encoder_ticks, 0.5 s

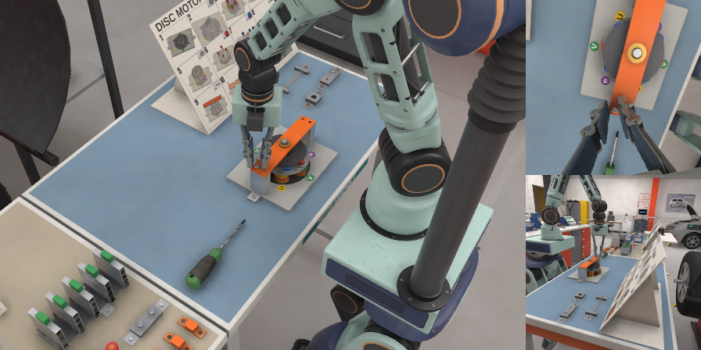R joints -40 16 -44 134 20 36 42, 360 -2 97, 0 0 -100, -88 -48 0, 17. Torso joints 389. Base. Camera -149 731 1039, 37 -55 -75, -82 -57 1
1592,2232,1546,3577,2272,2453,2526,17,389,0,0,2048

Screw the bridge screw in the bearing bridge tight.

1683,2213,1660,3571,2208,2445,2137,17,389,0,0,2048
